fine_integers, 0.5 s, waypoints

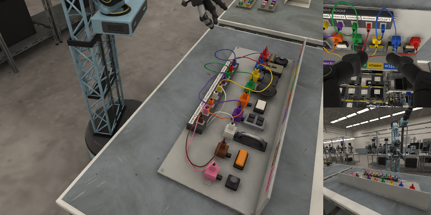R 562 -45 265, 54 -18 -82, 31 95 0, 30, tips 0 -28 176, 30 125 157, 0 26 178, -30 125 157. Base. Camera 528 -1200 773, -13 71 -69, 98 18 0
56184,-4510,26468,3950,25064,-1290,3038,0,-2794,17611,3034,12467,15688,0,2574,17838,-3034,12461,15659,0,0,0

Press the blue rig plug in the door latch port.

done
